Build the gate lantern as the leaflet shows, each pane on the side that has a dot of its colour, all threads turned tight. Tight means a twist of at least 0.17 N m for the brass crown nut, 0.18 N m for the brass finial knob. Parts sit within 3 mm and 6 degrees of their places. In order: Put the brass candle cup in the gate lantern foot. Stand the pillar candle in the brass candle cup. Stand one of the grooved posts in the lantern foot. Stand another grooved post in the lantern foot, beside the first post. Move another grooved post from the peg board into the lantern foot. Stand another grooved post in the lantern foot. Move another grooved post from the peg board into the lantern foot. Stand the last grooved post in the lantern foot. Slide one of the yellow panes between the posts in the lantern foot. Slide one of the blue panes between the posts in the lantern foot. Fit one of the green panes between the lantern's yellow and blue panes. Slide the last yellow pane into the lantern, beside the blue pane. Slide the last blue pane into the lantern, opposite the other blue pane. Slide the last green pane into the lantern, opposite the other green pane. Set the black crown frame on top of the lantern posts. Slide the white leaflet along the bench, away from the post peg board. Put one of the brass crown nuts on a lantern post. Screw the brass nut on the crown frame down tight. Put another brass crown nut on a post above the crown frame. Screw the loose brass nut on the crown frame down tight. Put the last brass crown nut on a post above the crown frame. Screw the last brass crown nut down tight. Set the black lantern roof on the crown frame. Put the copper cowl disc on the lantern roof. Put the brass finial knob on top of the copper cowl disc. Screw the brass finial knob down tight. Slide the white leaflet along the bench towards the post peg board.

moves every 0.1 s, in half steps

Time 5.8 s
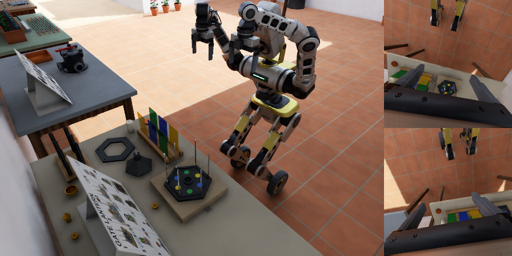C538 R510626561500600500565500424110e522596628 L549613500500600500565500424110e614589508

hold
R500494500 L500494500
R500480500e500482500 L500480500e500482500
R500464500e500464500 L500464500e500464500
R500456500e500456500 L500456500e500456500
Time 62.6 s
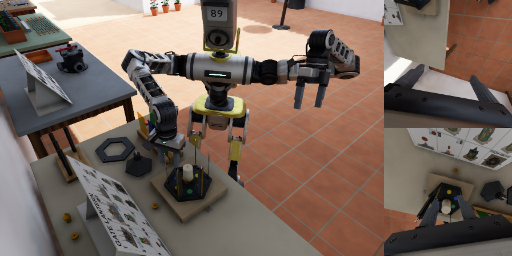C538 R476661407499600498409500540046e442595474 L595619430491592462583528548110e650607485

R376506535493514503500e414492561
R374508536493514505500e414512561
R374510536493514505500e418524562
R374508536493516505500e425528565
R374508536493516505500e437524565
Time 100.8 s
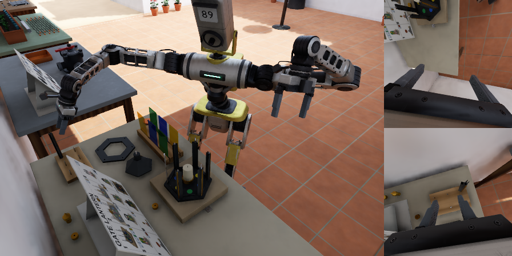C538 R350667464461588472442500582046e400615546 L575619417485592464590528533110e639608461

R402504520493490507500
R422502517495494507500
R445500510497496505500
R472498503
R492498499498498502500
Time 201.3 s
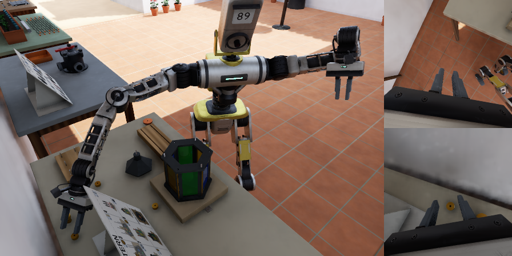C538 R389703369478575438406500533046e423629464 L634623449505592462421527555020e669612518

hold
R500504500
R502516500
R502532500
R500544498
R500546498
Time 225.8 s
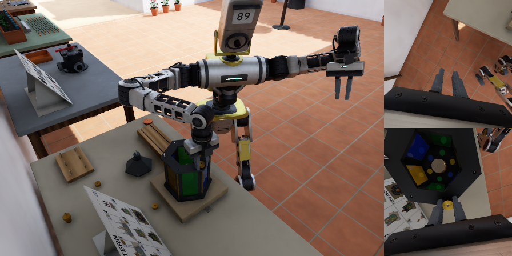C538 R504666407500600500587500549022e443610445 L634623449505592461421527555020e669612518

R500502500500546500500
R500502500500588500500
R500502500500610500500
R500502500500614500500e502490502
R500502500500614500500
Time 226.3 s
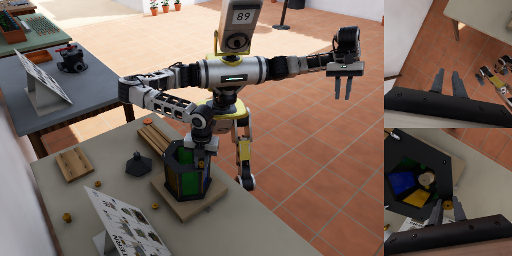C538 R504666407500600500594500466022e443608446 L634623449505592461421527555020e669612517

R500502500500614500500
R500502500500614500500
R500502500502614500500e502486502
R500502500502614500500
R500502500502614500500
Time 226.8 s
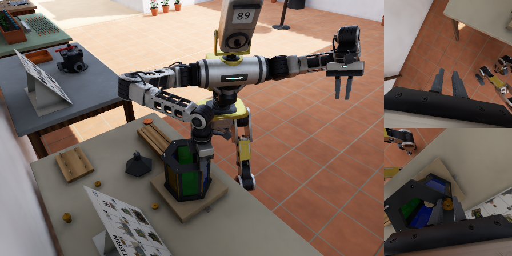C538 R504666407500600500517500401022e443605446 L634623449505592461421527555020e669612518

R500502500502614500500
R500502500502614502500e504488501
R498502500502614502500
R500502500502614500500
R500502500502614500500e505486503
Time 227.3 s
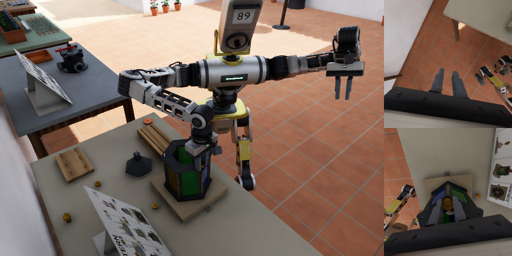C538 R504666407500600500422500437022e444603446 L634623449505592461421527555020e669612518

R500502500502614500500
R500502500502614500500
R500502502502614500500
R500502502502614500500
R500502502502614500500e507482503
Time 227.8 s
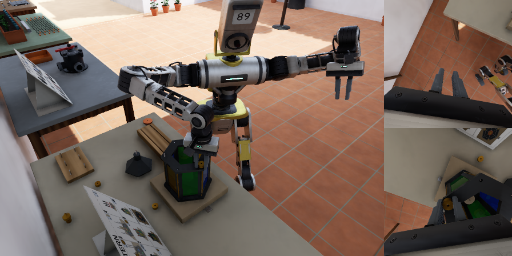C538 R504666407500600500407500537022e445600447 L634623449505592461421527555020e669612517

R500502502502612500500
R500502502502612500500
R500502502502614500500
R500502502502614500500e509482502
R502502502502614500500
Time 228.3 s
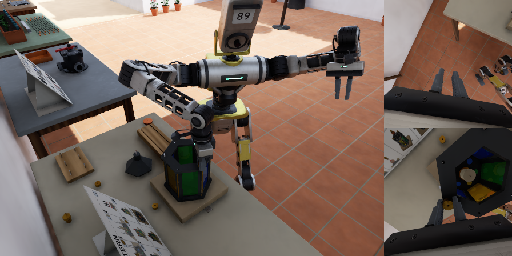C538 R504666407500600500486500599022e447595448 L634623449505592461421527555020e669612518

R502502500502606500500
R502502500502568500500
hold
hold
hold
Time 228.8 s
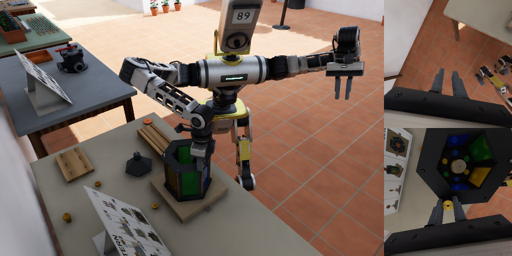C538 R504666407500600500526500596022e448593449 L634623449505592461421527555020e669612518

R502502500502500500512
hold
hold
hold
R500502500500474500500
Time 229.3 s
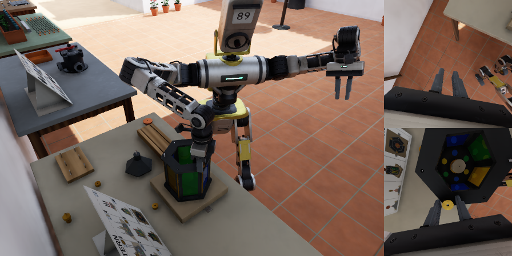C538 R504666407500600501527499596034e448593448 L634623449505592461421527555020e669612518

R500502500500428498500
R500502498500396498500
R502502498500386498500e495514497
R500502498500386500500
R498502498498386500500
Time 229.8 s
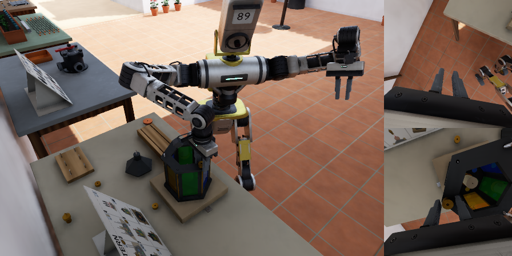C538 R505666407500600501435499576034e447596448 L634623449505592461421527555020e669612518

R498502498498386498500
R500502498500386498500
R500502498500386500500e497512496
R500502498500386500500
R500502498500386498500
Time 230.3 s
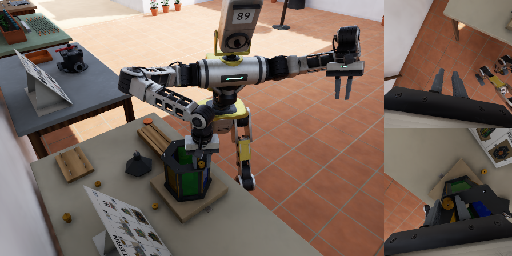C538 R504666407500600501402500481034e445600447 L634623449505592461421527555020e669612518

R500502498500386498500
R502502500500386498500e498508498
R502502500500386500500
R500502498500386498500
R500502498500386498500
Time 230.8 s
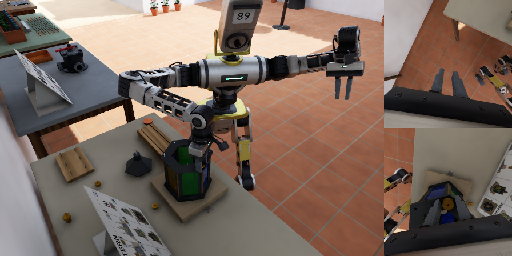C538 R504666407500600501468501405034e444604446 L634623449505592461421527555020e669612518

R500502500500386498500e500508498
R502502500500386500500
R500502500500386500500
R498502500500386500500
R498502498500386500500e498510498
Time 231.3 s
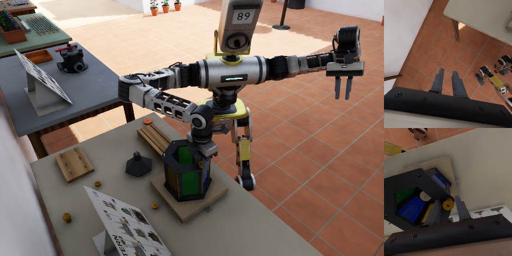C538 R504666408500600501567500426035e443607446 L634623449505592461421527555020e669612518

R500502498500386500500
R500502498500386498500
R500502498500386498500e498506500
R500502500500386500500
R500502500500386500500
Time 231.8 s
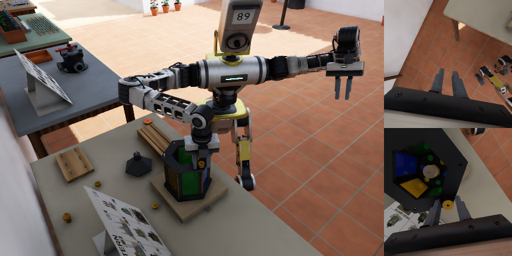C538 R504666407500600500598500522034e443609445 L634623449505592461421527555020e669612517

R500502500500412500500
R500502498500456498500
hold
hold
hold
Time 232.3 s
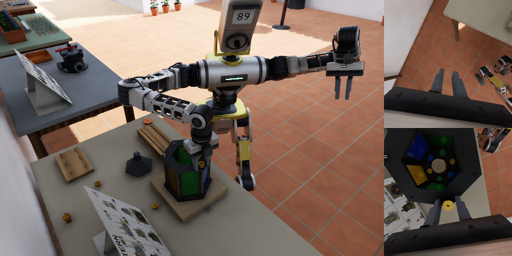C538 R504666407500600500586499550034e443610445 L634623449505592461421527555020e669612517

R502502500500502500466
hold
hold
hold
R500502498500526500500
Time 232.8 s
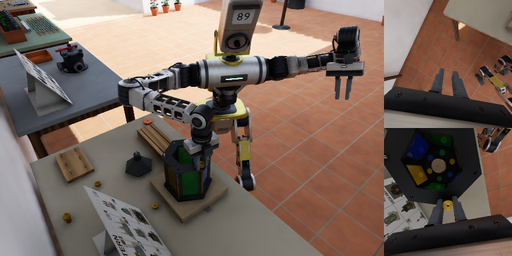C538 R504666407500600500587500550022e443610445 L634623449505592461421527555020e669612517

R500502498500570500500e500490502
R500502498500604500500
R500502498500614502500
R500502498500616502500e504492499
R500502498500616500500
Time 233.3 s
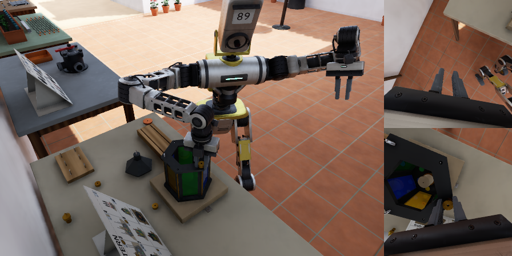C538 R504666407500600500591500458022e443608445 L634623449505592461421527555020e669612518

R500502498500616500500e504486501
R500502498502618500500
R500502500502618500500
R500502500500616500500
R498502500500614502500e504486501
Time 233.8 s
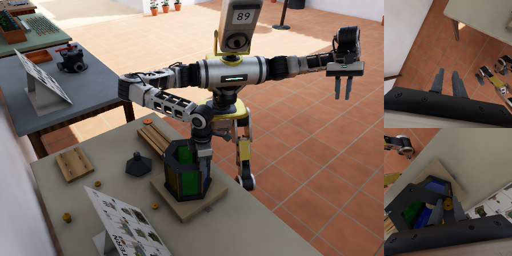C538 R504666407500600500517500402022e443606446 L634623449505592461421527555020e669612518

R498502500502614502500
R498502500502616502500
R498502500502614500500e504488501
R498502500502614500500
R498504500502614502500
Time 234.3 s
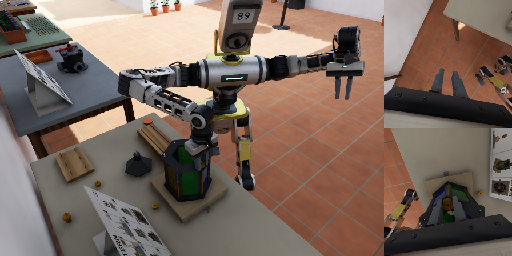C538 R504666407500600500416500445022e444602447 L634623449505592461421527555020e669612518

R500504502502614502500
R500504502502614500500e505484503
R500504502502614500500
R500504502502614500500
R500504502502614500500
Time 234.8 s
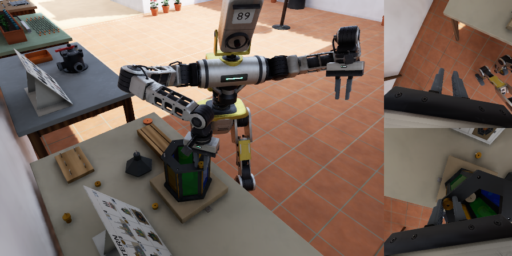C538 R504666407500600500407500537022e445599447 L634623449505592461421527555020e669612518

R500504502502614500500e507484503
R500504502502614500500
R500504502502614500500
R502504502502614500500
R502504502502614500500e511482504
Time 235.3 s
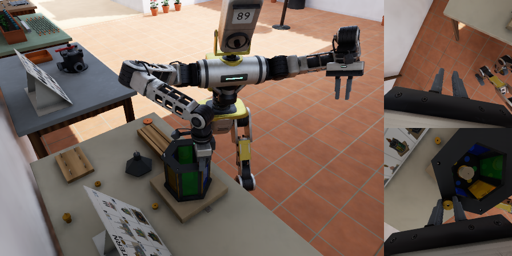C538 R504666407500600500497500600022e447595448 L634623449505592461421527555020e669612518

R502504500502588500500
R502504500502544500500
hold
hold
hold
R502504500502500500512
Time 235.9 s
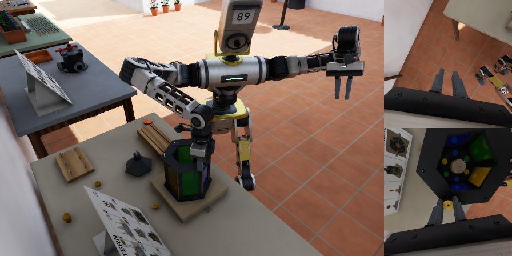C538 R504666407500600500527500596022e448593449 L634623449505592461421527555020e669612517

hold
hold
R500504500500498500500
R500504500500472500500
R500504500500428498500
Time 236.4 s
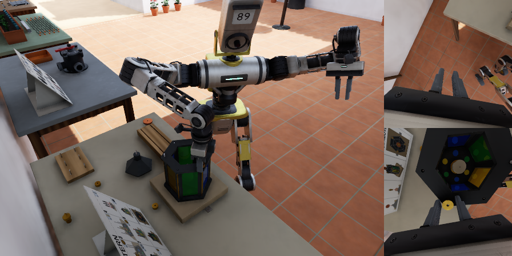C538 R504666407500600500520500598034e448593449 L634623449505592461421527555020e669612517

R502504498500396498500
R504504497500386500500
R500504498500386500500e495514495
R498504498500386500500
R498504498500384500500
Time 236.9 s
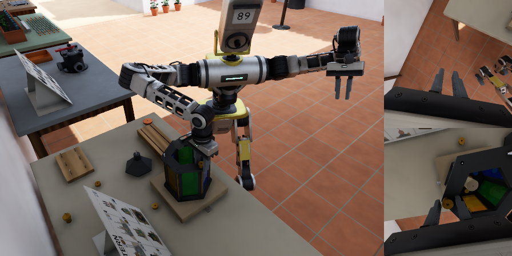C538 R505666408500600501428499569035e446597447 L634623449505592461421527555020e669612518

R497504496500386498500
R499504496500386498500e494514499
R499504496500386498500
R501504496498386498500
R501504496498386498500
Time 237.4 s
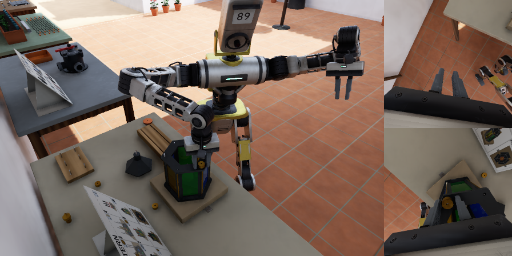C538 R504666408500600501404500471034e445602447 L634623449505592461421527555020e669612517

R502504498500386498500e496510499
R500504500502386500500
R500504500500386500500
R502504498500386498500
R500504500502386498500e494508501
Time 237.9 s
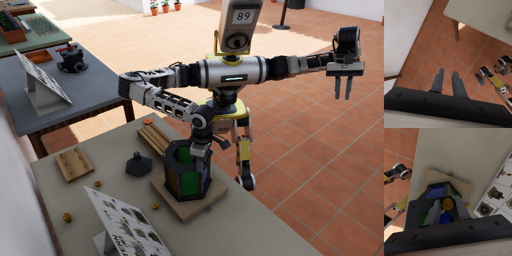C538 R505666407500600500478500402034e444605446 L634623449505592461421527555020e669612518

R498504500502386500500
R500504500500386500500
R498504498498386500500
R497504496500386498500
R498504498500386498500e498504500
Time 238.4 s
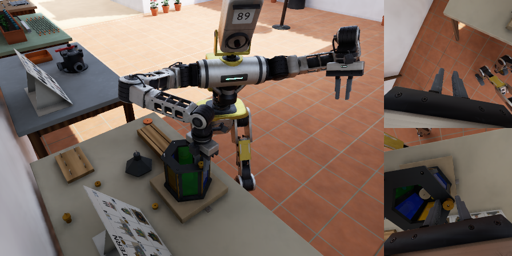C538 R505666408500600501567500425035e443608445 L634623449505592461421527555020e669612518

R497504496498386498500
R499504496498386500500
R499504496500386500500
R500504498500386500500
R500504500500410498500
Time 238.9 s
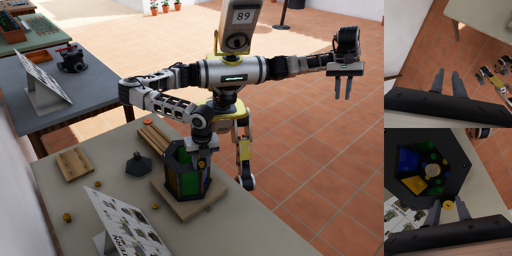C538 R504666407500600500595500532034e443610445 L634623449505592461421527555020e669612518

R502504500502456500500e500498500
R500504500500488500500
hold
R502504498
R502504498502502500466
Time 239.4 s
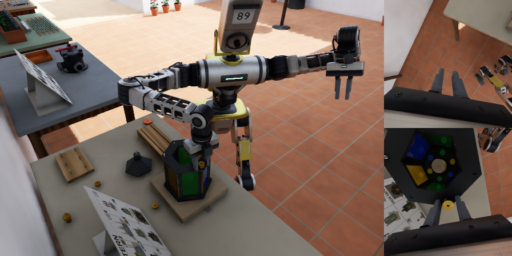C538 R504666408500600500587500550034e443610445 L634623449505592461421527555020e669612518

hold
hold
hold
R500504498500526500500
R500504498500572500500
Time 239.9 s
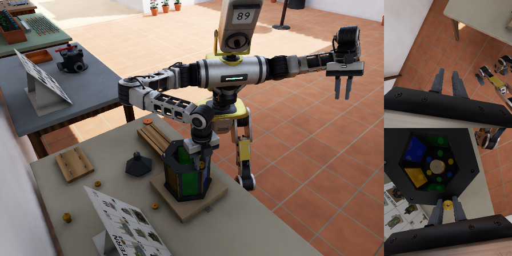C538 R504666407500600501593500537022e443610445 L634623449505592461421527555020e669612518

R500504498500606500500
R500504498500616500500e502490502
R500504498500618500500
R500504498500618500500
R500504498500618500500
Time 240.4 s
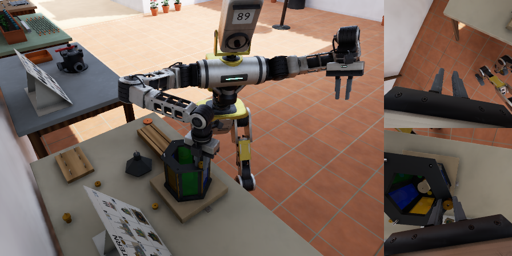C538 R504666407500600500585500447022e443608446 L634623449505592461421527555020e669612518

R500504498500620500500e502488502
R500504498500620502500
R498504500502618502500
R498504500502618500500e504488501
R498504500502618500500
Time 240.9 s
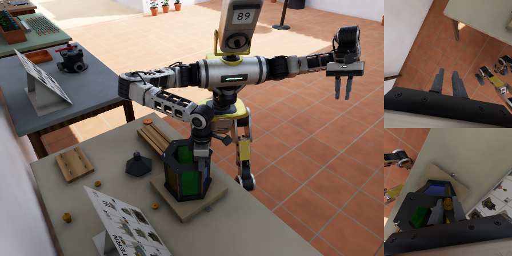C538 R505666407501600500482500402022e444605446 L634623449505592461421527555020e669612518

R498504500502618502500
R498504500502618502500
R498504500502618500500e506486501
R498504502502620500500
R498504502502620500500
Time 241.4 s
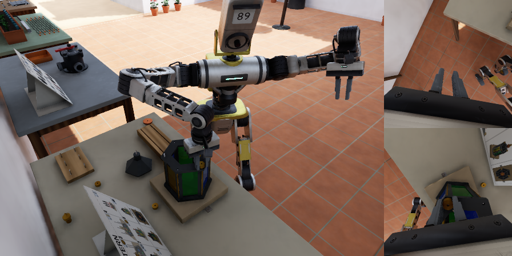C538 R504666407500600500405500469022e444602447 L634623449505592461421527555020e669612518

R498504502502618500500
R500504502502618500500e508486501
R500504502502618500500
R500504502502618500500
R500504502502620500500e507484503
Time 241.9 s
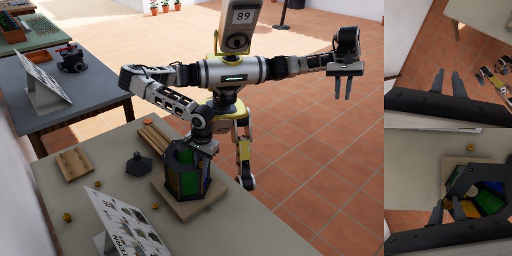C538 R504666407500600500427500568022e445598447 L634623449505592461421527555020e669612518

R500504502502594500500
R502504502502548500500
hold
R500504502502508500500
hold
